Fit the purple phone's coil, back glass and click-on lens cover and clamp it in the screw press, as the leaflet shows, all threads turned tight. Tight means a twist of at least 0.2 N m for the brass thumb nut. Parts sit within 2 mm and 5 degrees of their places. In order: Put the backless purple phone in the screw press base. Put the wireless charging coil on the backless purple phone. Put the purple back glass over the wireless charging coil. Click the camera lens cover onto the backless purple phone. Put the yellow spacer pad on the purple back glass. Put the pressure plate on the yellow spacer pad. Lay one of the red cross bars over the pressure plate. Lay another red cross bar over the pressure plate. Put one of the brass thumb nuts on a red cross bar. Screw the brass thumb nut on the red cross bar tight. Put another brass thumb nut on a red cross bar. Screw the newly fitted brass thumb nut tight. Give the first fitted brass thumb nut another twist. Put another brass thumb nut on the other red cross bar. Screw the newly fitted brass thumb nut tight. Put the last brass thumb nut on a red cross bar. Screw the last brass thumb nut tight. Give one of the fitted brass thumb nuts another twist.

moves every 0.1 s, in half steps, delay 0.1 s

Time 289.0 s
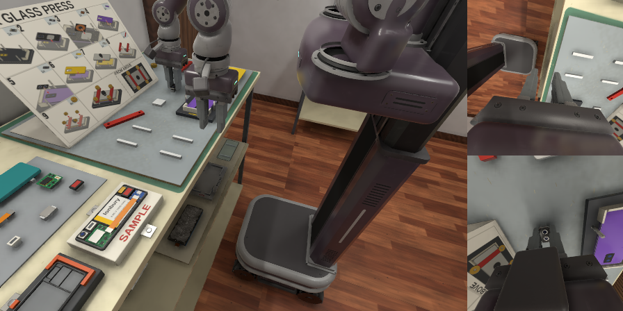C543 R455596441500600500595500469020e506491440 L491578357500600500405500531030e505452355

R511442488
R520442475
R535454451
R550466430
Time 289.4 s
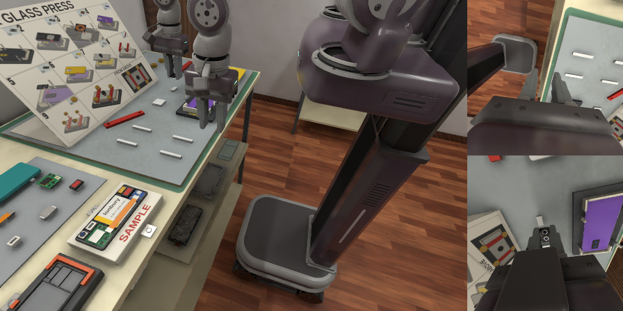C543 R459585435500600500595500469020e510480437 L491578357500600500405500531030e505452355

R563478414
R571486403498498499500
R566494409
R559500419
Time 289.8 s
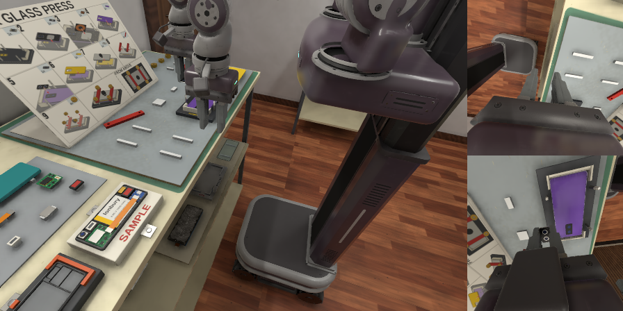C543 R472582417500600500595500469020e516471426 L491578357500600500405500531030e505452355

R544508440
R526512463
R514512483
R505510496
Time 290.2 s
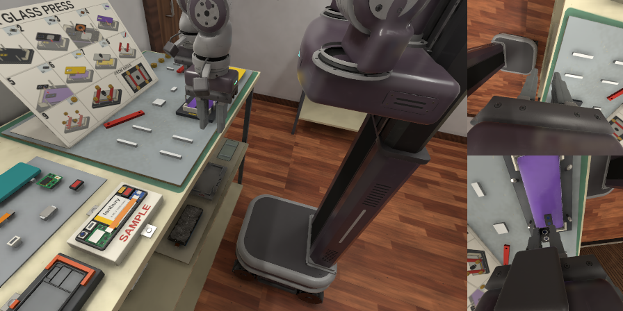C543 R478584408501600500595499469020e518471420 L491578357500600500405500531030e505452355

hold
R502500501
hold
hold
hold
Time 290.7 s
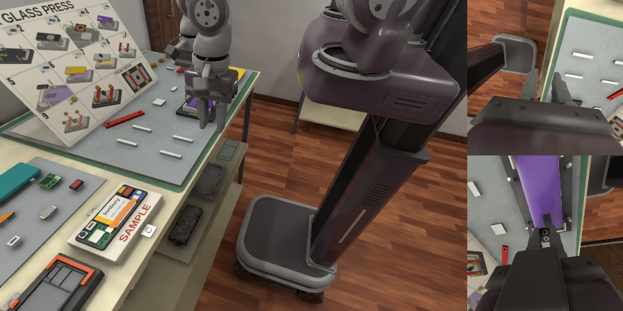C543 R478585408501600500595499469020e518471420 L491578357500600500405500531030e505452355

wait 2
R501492504501500502500
R497486509
R485484526
R472488544
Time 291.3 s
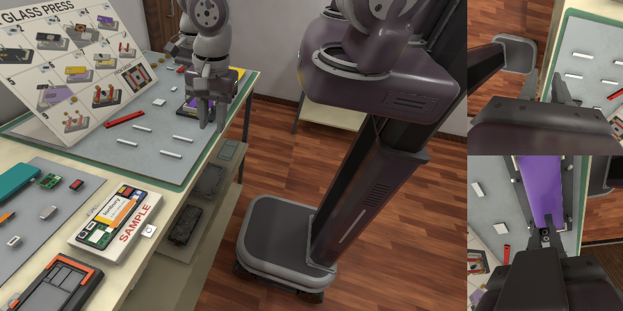C543 R477583410500600500595500469020e518470422 L491578357500600500405500531030e505452355

R455496570
R442504589
R434508598
R436514597502500501500
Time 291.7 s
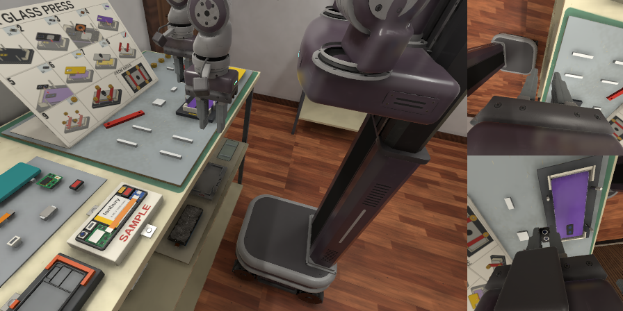C543 R467583424501600499595499469020e514473429 L491578357500600500405500531030e505452355

R447520581
R462528560
R478536536
R489542518
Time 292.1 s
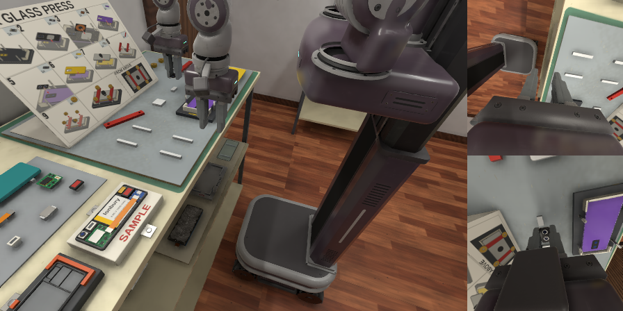C543 R456589440501600500595499469020e508483439 L491578357500600500405500531030e505452355

R495542506
R501538502
R502532501
R504522501
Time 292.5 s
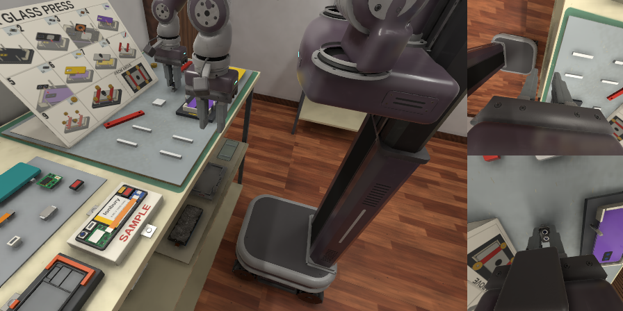C543 R455599441500600500595500469020e506493440 L491578357500600500405500531030e505452355

R502512499
R502506499
hold
R502500499500500500510
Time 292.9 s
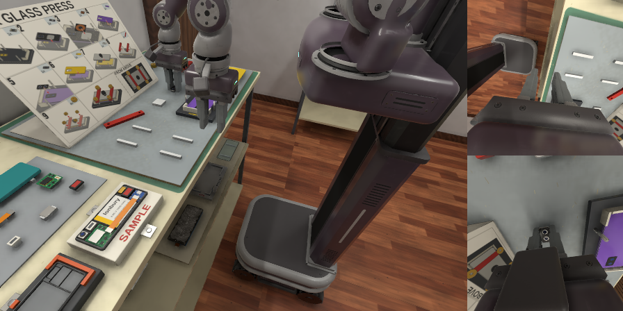C543 R455600441500600500595500469020e505494440 L491578357500600500405500531030e505452355

R502500499500500500508
hold
R502496501
hold
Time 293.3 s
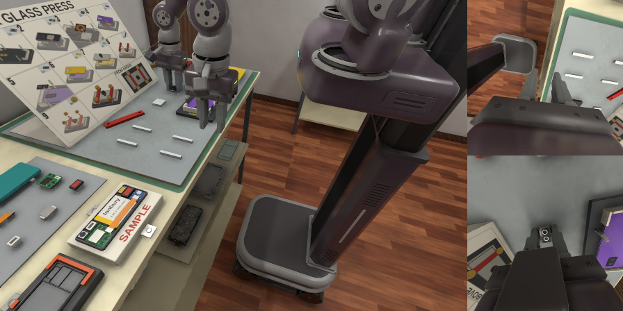C543 R455601441500600500595500469028e505495440 L491578357500600500405500531030e505452355

R502494499
R501492498
R501490496
R501492496
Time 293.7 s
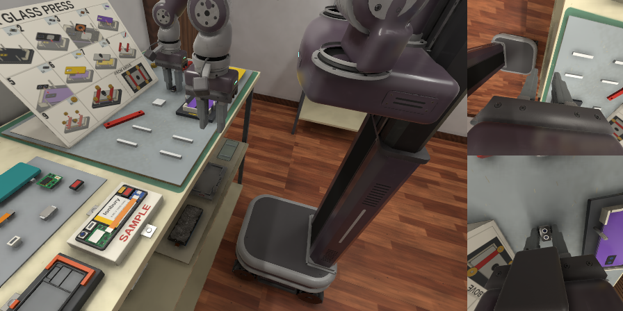C543 R455599440500600500595500469028e505494440 L491578357500600500405500531030e505452355

R501494498
R502496499500500500472
hold
hold
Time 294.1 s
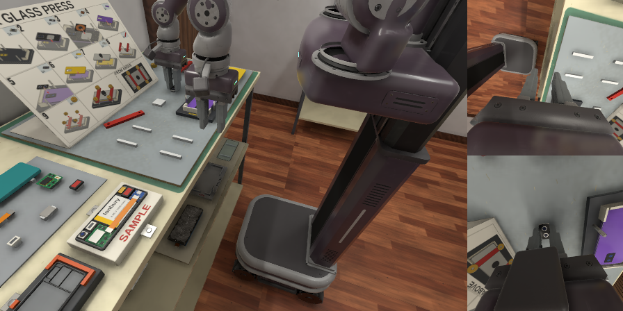C543 R455599440500600500595500469020e505493440 L491578357500600500405500531030e505452355

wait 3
R502490501
R502480501
R504464499
R505450496
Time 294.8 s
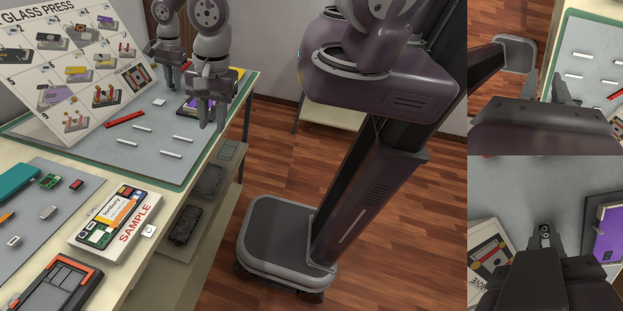C543 R455596440500600500595500469020e506492440 L491578357500600500405500531030e505452355

R516446483
R527450465
R544460440
R559472421
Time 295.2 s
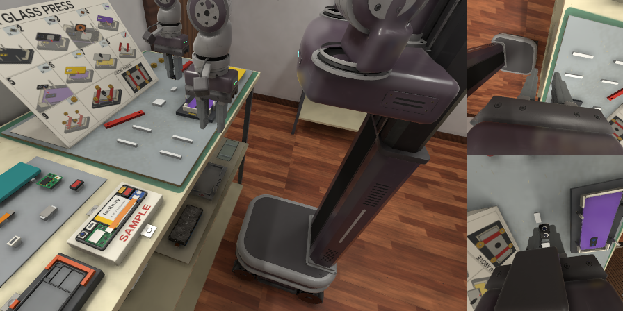C543 R458586435500600501595501469020e509482437 L491578357500600500405500531030e505452355

R568482408
R571488405
R565498417498498499500
R553506434
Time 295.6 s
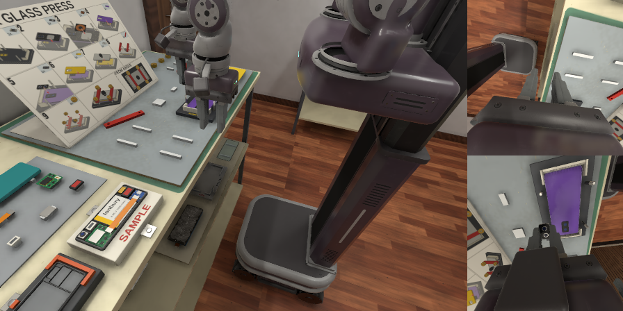C543 R472582416499600501595501470020e516472426 L491578357500600500405500531030e505452355

R533514458
R518520478
R508518491
R505512496
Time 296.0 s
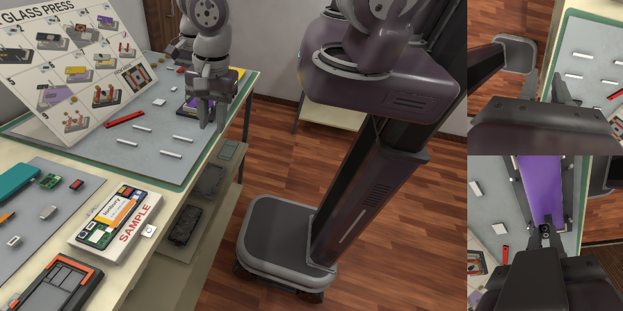C543 R478586408500600500595500470020e518472420 L491578357500600500405500531030e505452355

hold
R502500501
hold
hold
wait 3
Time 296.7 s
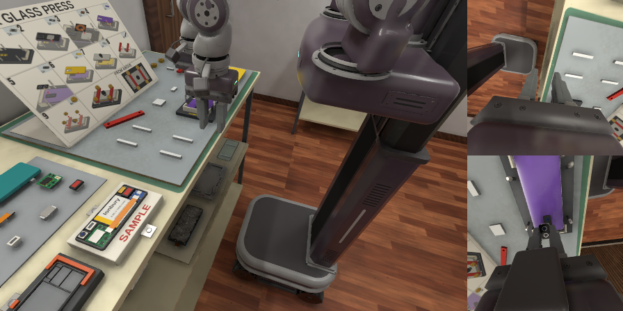C543 R478587408500600500595500470020e518473420 L491578357500600500405500531030e505452355

R504504501
R509512501
R511522503
R511530503500502500500
R509530501
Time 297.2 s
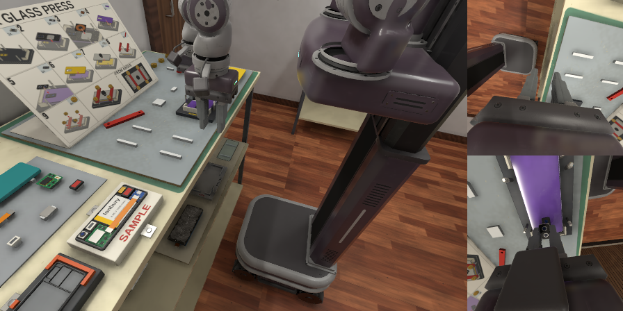C543 R480590408500600500595500470020e517476419 L491578357500600500405500531030e505452355

R504524501
R502514501
R502506501
R502506501
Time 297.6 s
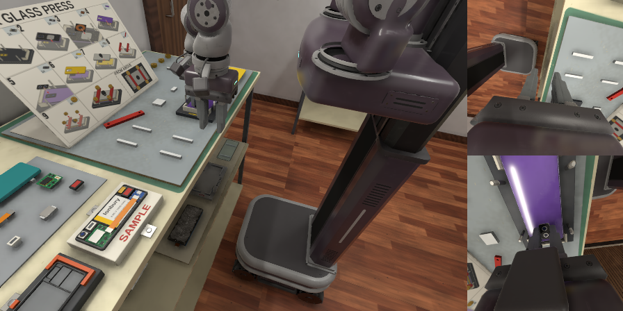C543 R480595408500600500595500469020e516478419 L491578357500600500405500531030e505452355

R502510501
R502514501
R502518501
R502520501
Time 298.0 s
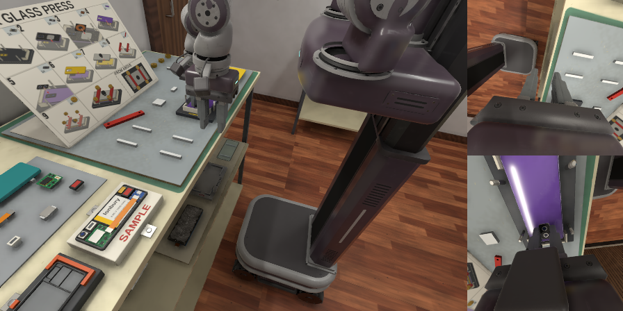C543 R480595408500600500595500469020e516479419 L491578357500600500405500531030e505452355

R502524501
hold
hold
R502518501
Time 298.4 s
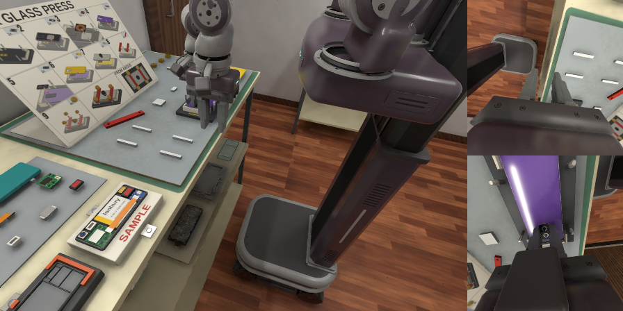C543 R480595408500600500595500469020e516479419 L492578357500600500405500531030e505452355

R502512501
R502506501
R502502501
hold
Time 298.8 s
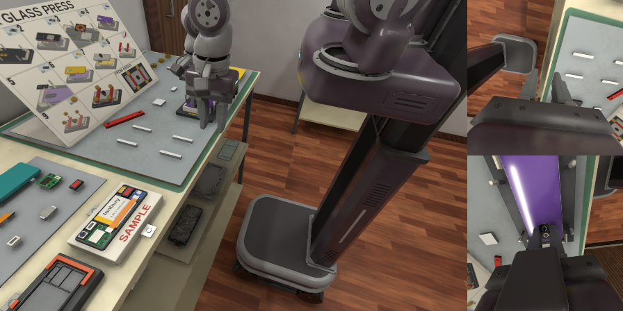C543 R480595408500600500595500469020e516479419 L491578357500600500405500531030e505452355

hold
R502498501
hold
hold
hold
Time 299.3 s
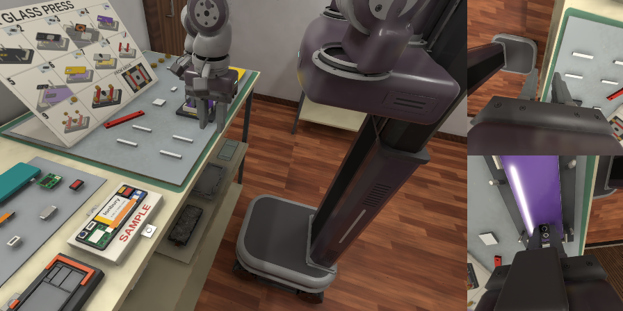C543 R480595408500600500595500469020e516478419 L491578357500600500405500531030e505452355

R502498501500500500510
R502498501500500500508
hold
R502492501
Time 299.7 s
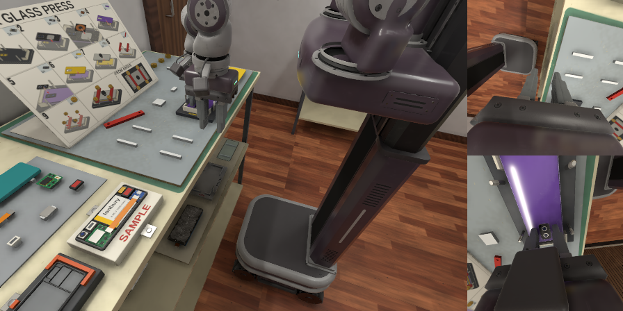C543 R480595408500600500595500469028e516478419 L491578357500600500405500531030e505452355

R502484501
R503468503
R504452507
R511446522
